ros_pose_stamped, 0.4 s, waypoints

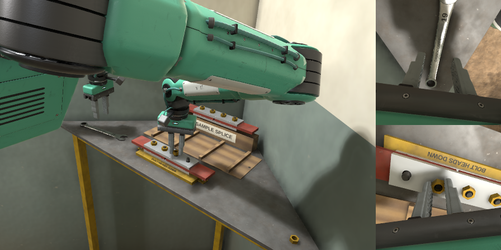R 522 -22 915, 0 0 -100, -45 89 0, 19. L 507 344 933, 0 0 -100, -98 -20 0, 40. Base. Camera -83 -532 1403, 71 55 -45, 63 -78 4
right_pose: {position: {x: 0.5222, y: -0.0222, z: 0.9153}, orientation: {x: 0.231, y: -0.973, z: 0.002, w: 0.003}}
right_gripper: {position: 0.0188}
left_pose: {position: {x: 0.5068, y: 0.3436, z: 0.9332}, orientation: {x: 0.776, y: -0.631, z: 0.000, w: 0.001}}
left_gripper: {position: 0.0403}
base: {forward: 0.0000, left: 0.0000, turn_left: 0.000}

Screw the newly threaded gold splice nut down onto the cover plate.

right_pose: {position: {x: 0.5222, y: -0.0225, z: 0.9150}, orientation: {x: 0.203, y: -0.979, z: 0.002, w: 0.004}}
right_gripper: {position: 0.0135}
left_pose: {position: {x: 0.5068, y: 0.3436, z: 0.9332}, orientation: {x: 0.774, y: -0.633, z: -0.001, w: -0.001}}
base: {forward: 0.0000, left: -0.0001, turn_left: 0.000}
